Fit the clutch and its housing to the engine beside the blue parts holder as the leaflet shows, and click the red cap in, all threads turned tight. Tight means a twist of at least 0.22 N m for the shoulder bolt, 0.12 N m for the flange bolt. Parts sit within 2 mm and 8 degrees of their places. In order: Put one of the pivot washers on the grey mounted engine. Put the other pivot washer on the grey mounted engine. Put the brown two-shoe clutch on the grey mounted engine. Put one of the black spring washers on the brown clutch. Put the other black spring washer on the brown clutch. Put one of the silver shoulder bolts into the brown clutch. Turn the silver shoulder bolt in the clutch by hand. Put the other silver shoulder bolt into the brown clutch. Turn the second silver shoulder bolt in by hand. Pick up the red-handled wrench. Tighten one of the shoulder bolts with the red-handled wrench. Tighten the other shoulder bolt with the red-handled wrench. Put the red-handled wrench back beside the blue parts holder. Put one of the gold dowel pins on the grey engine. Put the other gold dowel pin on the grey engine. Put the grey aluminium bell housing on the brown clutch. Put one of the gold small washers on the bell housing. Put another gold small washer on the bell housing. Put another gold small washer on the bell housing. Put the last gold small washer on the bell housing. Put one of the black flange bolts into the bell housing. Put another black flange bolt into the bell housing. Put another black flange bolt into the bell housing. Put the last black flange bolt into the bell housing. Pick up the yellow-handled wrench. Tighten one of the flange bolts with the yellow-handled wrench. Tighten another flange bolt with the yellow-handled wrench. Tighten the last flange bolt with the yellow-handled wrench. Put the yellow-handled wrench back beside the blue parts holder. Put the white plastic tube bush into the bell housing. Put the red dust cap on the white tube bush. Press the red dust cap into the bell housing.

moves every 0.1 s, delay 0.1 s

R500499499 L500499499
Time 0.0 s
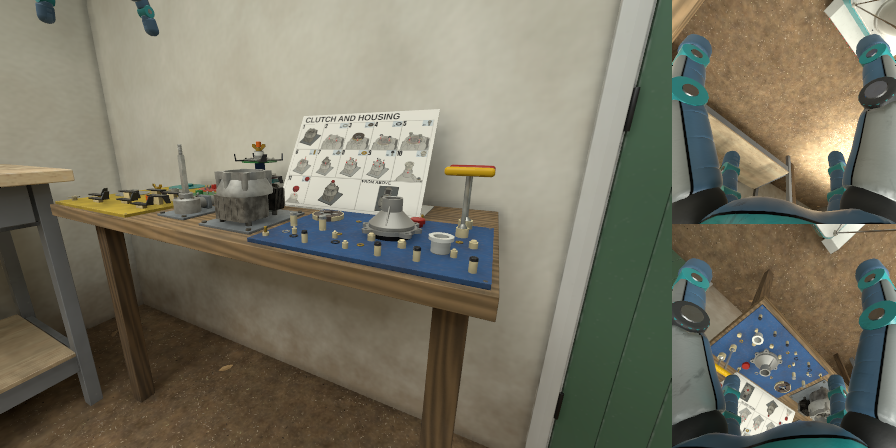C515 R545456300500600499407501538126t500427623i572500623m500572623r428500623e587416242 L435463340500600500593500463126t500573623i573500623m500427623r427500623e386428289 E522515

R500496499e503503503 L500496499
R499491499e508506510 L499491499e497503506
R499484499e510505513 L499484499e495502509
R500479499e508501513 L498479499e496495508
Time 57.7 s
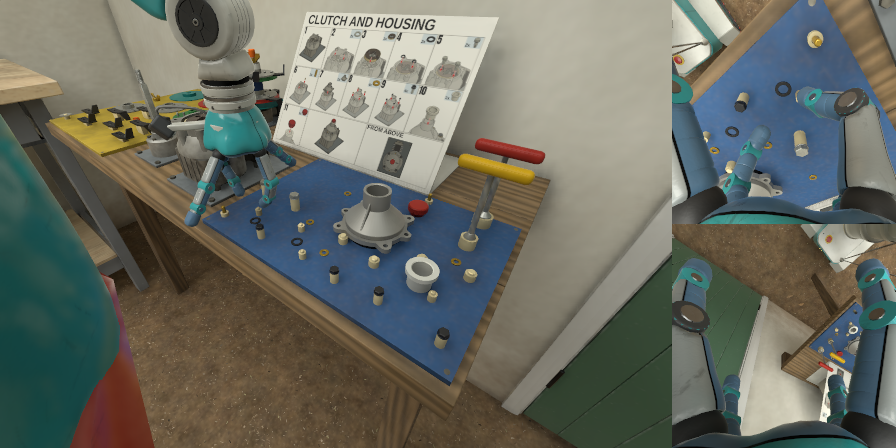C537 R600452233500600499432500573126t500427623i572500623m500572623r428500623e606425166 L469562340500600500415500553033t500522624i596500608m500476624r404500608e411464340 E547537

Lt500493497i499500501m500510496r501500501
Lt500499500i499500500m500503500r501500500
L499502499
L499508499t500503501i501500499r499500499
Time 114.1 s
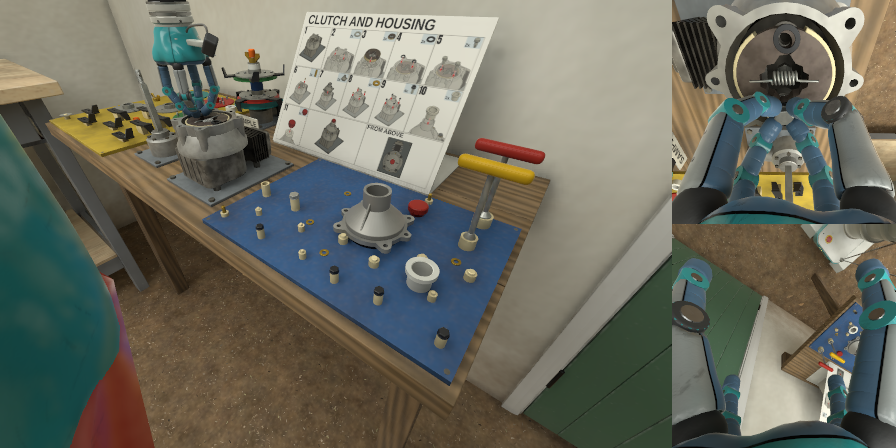C537 R600452233500600499432500573126t500427623i572500623m500572623r428500623e606425166 L439544384500600500506500400010t500512622i512500623m500488622r488500623e401456331 E547537

L500498500500519500500
Li488501494r511501495
Li488501494r511501495
Li489501494r512501494
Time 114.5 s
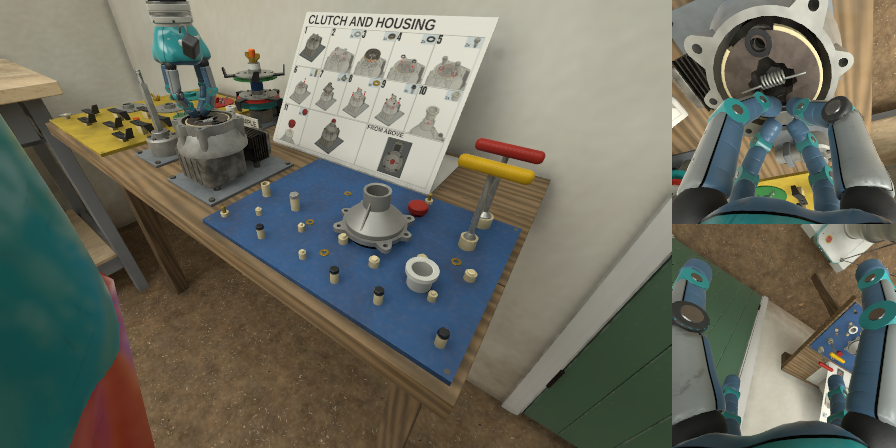C537 R600452233500600499432500573126t500427623i572500623m500572623r428500623e606425166 L439544384500600500482500402010t500512622i512500623m500488622r488500623e401456331 E547537

Lt500495498i491501496m500506497r509501496
Lt500498499i497500499m500502499r503500499
Lt500501500i501500500m500499500r499500500
L499499499t500502500i502500500m500498500r498500500
Lt500503500i503500500m500497500r497500500
hold
Lt500501500i502500500r498500500
Lr498500500
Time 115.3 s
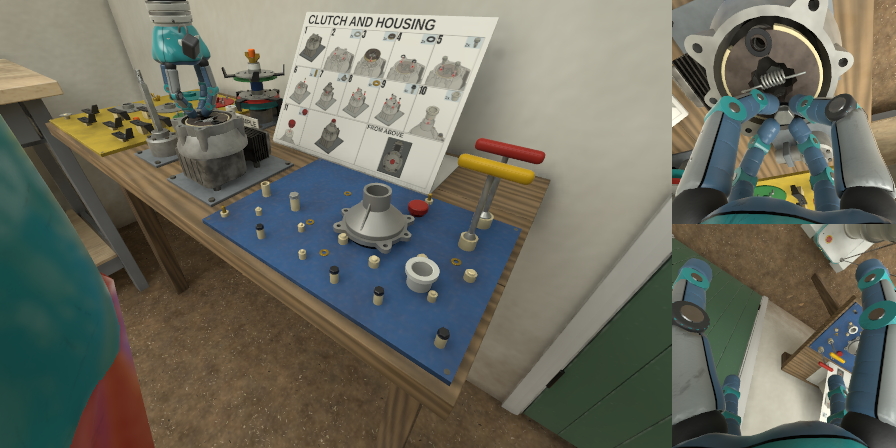C537 R600452233500600499432500573126t500427623i572500623m500572623r428500623e606425166 L439544384500600500483500402017t500516623i515500623m500485622r485500623e400456331 E547537

L500499500500498500500r498500500
L500498500500488500500r498500500
L500497500500475500500r497500500
L499497500500460500500r499500500
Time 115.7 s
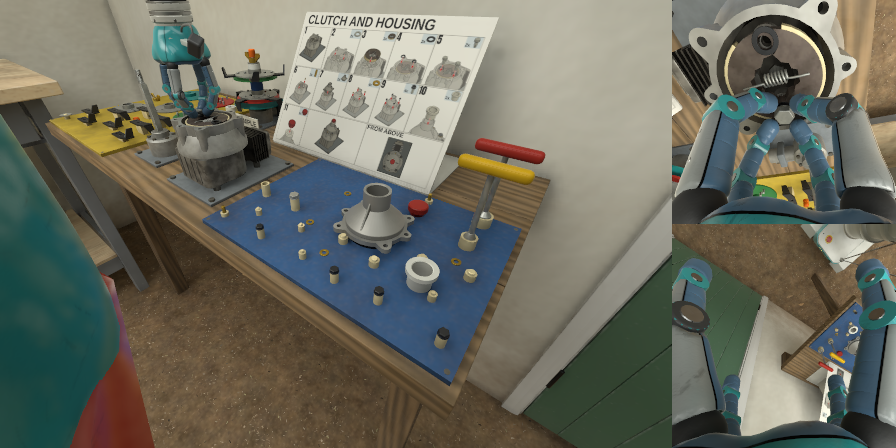C537 R600452233500600499432500573126t500427623i572500623m500572623r428500623e606425166 L439544384500600500495500400018t500516623i516500623m500485622r483500623e400456331 E547537

L499498499500449499500t500501500i501500500m500499500
L500499499501444499500
L499499499501442500500m500499501
L500499500500441500500m500499501
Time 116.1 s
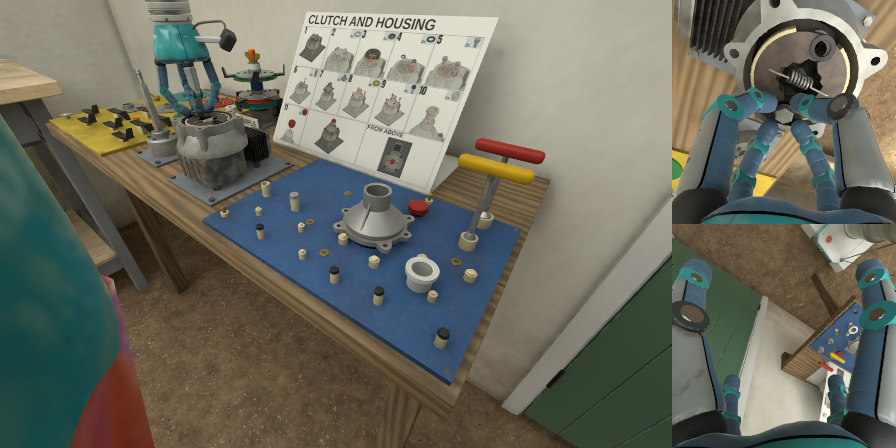C537 R600452233500600499432500573126t500427623i572500623m500572623r428500623e606425166 L439544384500600500564500423019t500516623i517500623m500484622r482500623e400456331 E547537

L500499500501442499500
L500499499501442499500
L499498499501442499500
L499498499500441500500
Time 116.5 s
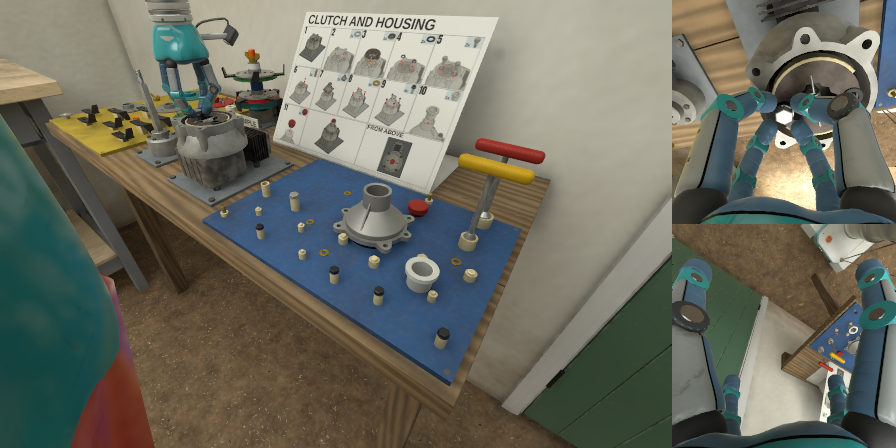C537 R600452233500600499432500573126t500427623i572500623m500572623r428500623e606425166 L439544383500600500600500499020t500517623i517500623m500483623r483500623e400456331 E547537

L499499500500441500500
L500500500501442499500
L500499500501442499500
L500498499501442500500
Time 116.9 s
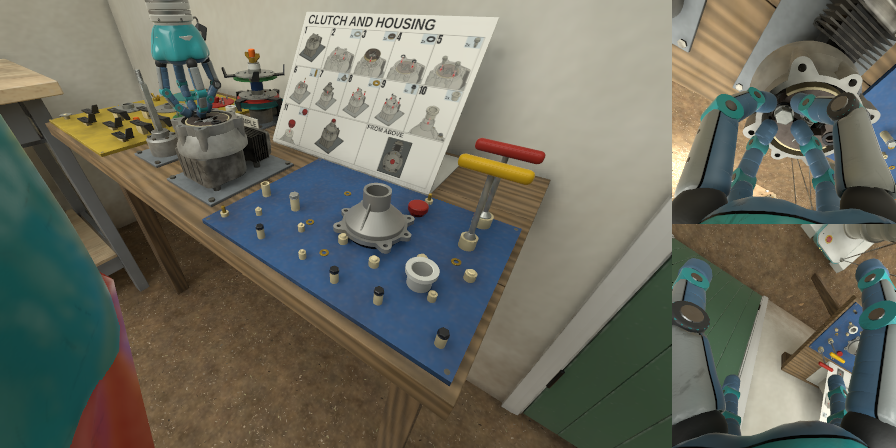C537 R600452233500600499432500573126t500427623i572500623m500572623r428500623e606425166 L439544384500600500566500575020t500517623i517500623m500483623r483500623e400457331 E547537

L500498499500442500500
L500499499500442499500
L499499500501441499500
L499499500501441500500
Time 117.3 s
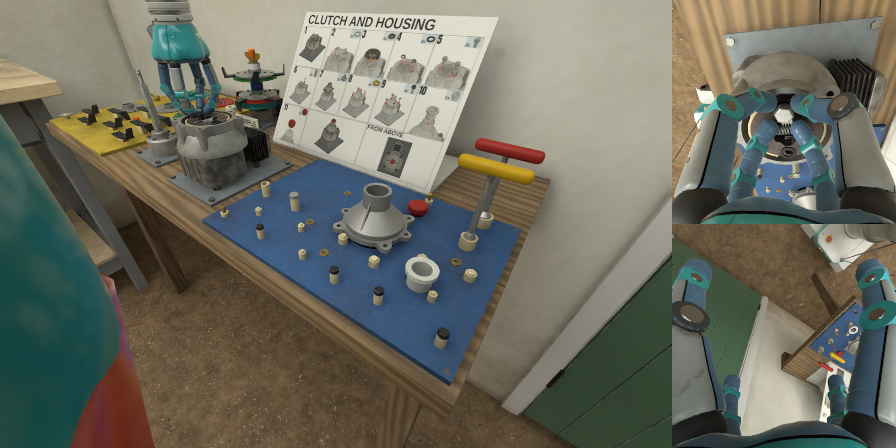C537 R600452233500600499432500573126t500427623i572500623m500572623r428500623e606425166 L439544383500600500486500599020t500517623i517500623m500483623r483500623e400457331 E547537

L499499500500442500500
L500499499500442500500
L500499499501442499500
L500499500501442499500e502498501
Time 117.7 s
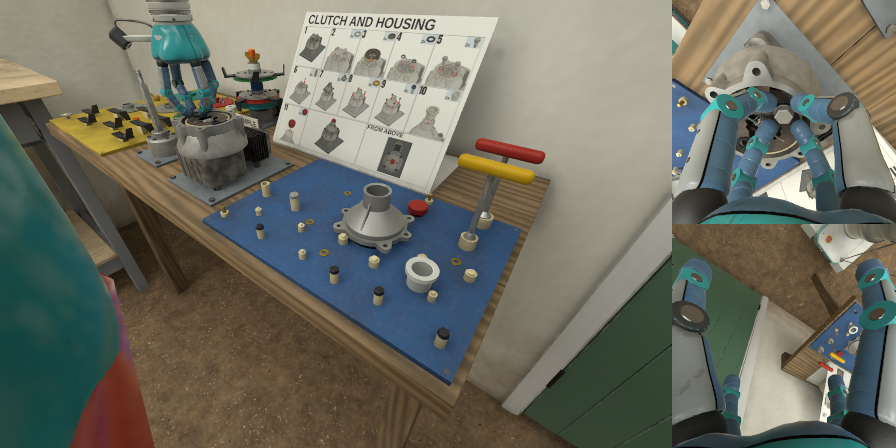C537 R600452233500600499432500573126t500427623i572500623m500572623r428500623e606425166 L439544383500600500416500554020t500517623i517500623m500483623r483500623e400457331 E547537

L499498500500444500500
L500499500500454500500
L499501499500466500500
L500501499501481500500
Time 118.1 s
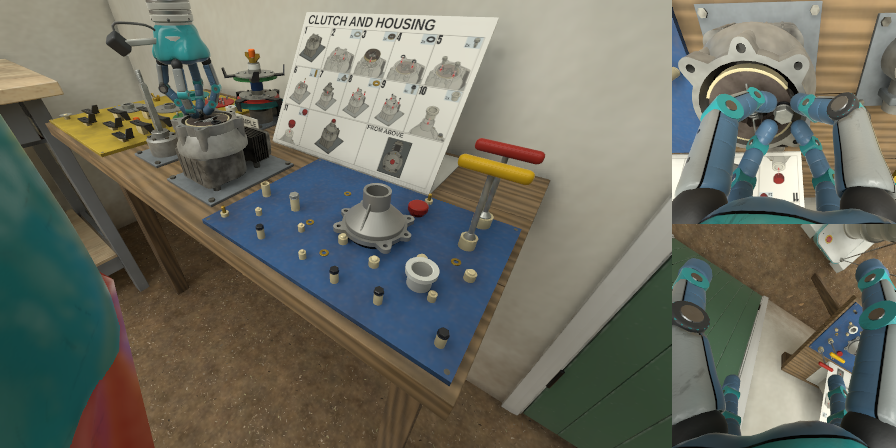C537 R600452233500600499432500573126t500427623i572500623m500572623r428500623e606425166 L439544384500600500401500483020t500517623i517500623m500483623r483500623e401456331 E547537

hold
L499499500
hold
Lt500496500i495500500m500505500r504500500
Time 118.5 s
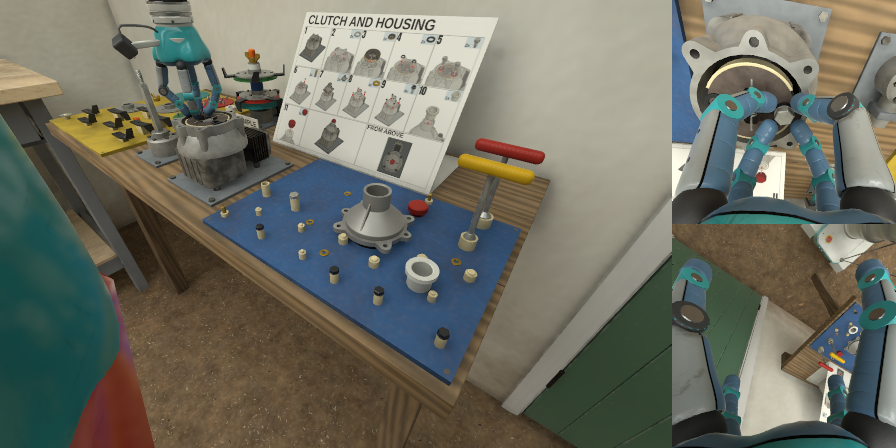C537 R600452233500600499432500573126t500427623i572500623m500572623r428500623e606425166 L439544384499600500404500472020t500517623i517500623m500483623r483500623e401456331 E547537

Lr504500500
Lt500496500i494500499m500506499r504500500
Lt500496500i498500499m500506499r505500500
Lt500499500i498500499m500502499r501500500
Lt500497498i493500497m500507497r506500497
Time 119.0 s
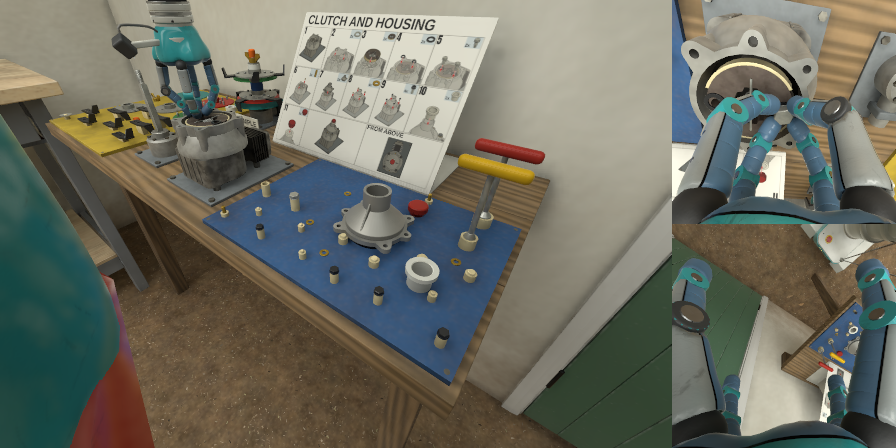C537 R600452233500600499432500573126t500427623i572500623m500572623r428500623e606425166 L439544384499600500404500473012t500513624i514500624m500487624r487500624e401456331 E547537

Lt500494496i488500494m500511494r510500494
Lt500495497i490500495m500509495r508500495
L499499499500502500500m500508496r507500496
L499499499500512500500i491500496
L499499500499525500500
L499499500499540500500
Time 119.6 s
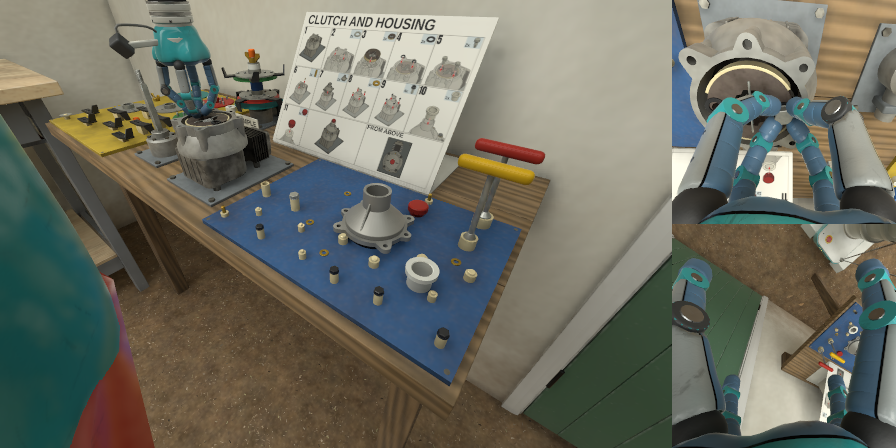C537 R600452233500600499432500573126t500427623i572500623m500572623r428500623e606425166 L439544384500600500401500485010t500512622i513500623m500488623r488500623e401456331 E547537

L499499499499551500500
L499499499500557500500
L499499500500558500500
L499499500500558501500
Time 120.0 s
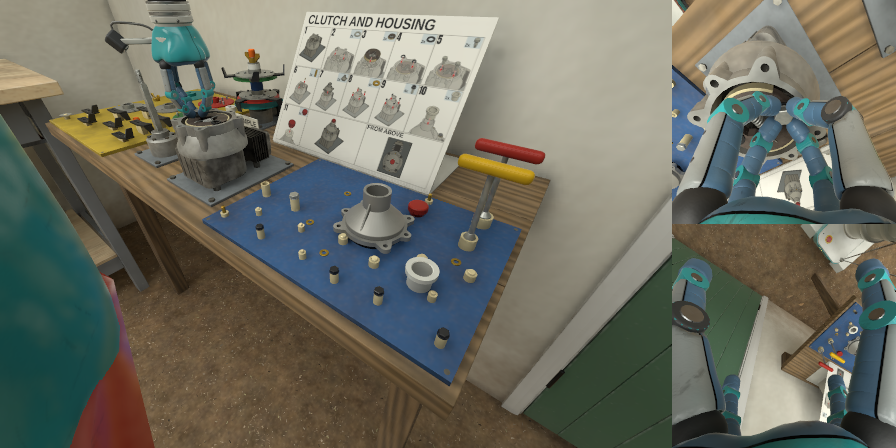C537 R600452233500600499432500573126t500427623i572500623m500572623r428500623e606425166 L439544384500600500417500556010t500512622i513500623m500488623r487500623e400457331 E547537

L499499500500559501500t500495497i490500495m500509495r509500495
L499499500500559501500t500494497i488500494m500511495r510500495
L499499500499558500500r511500495
L499499500499558500500
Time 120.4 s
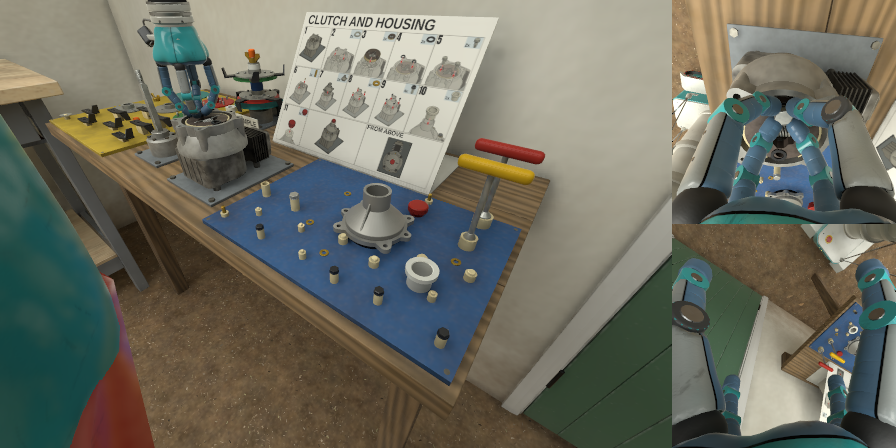C537 R600452233500600499432500573126t500427623i572500623m500572623r428500623e606425166 L439544384500600500489500599010t500512622i512500623m500488623r488500622e400457331 E547537

L499499500500559500500m500511494r511500494
L499499500500559501500
L500499500500559501500
L500499500500559500500
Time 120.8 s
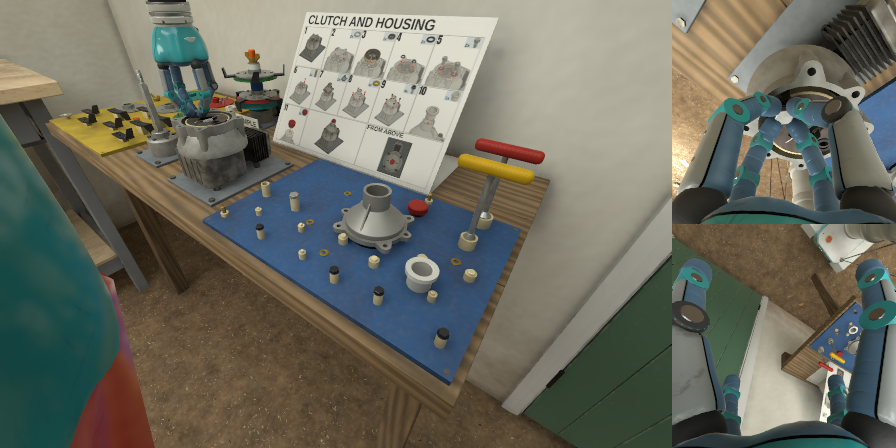C537 R600452233500600499432500573126t500427623i572500623m500572623r428500623e606425166 L439544384500600500569500573010t500512622i512500623m500489623r488500623e400457331 E547537

L500498500499558500500
L500498500499558500500e503497501
L500499500500559500500i490501495m500508496r509501495
L500498500500559500500i489501495m500509496r510501495
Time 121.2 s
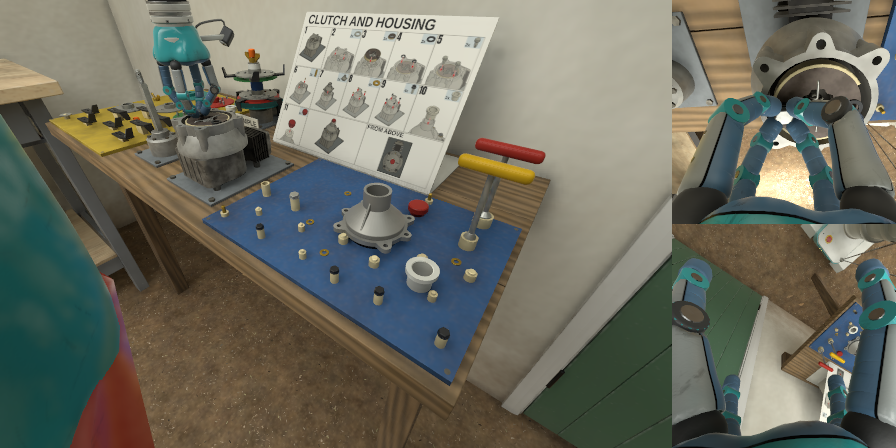C537 R600452233500600499432500573126t500427623i572500623m500572623r428500623e606425166 L439544384500600500600500495010t500512622i512500623m500489623r488500623e401457331 E547537

L500498500500559501500i488501494m500510495r511501494
L500499500499558501500t500493497i488501494
L500498500499558500500i488501494
L500498500499558500500
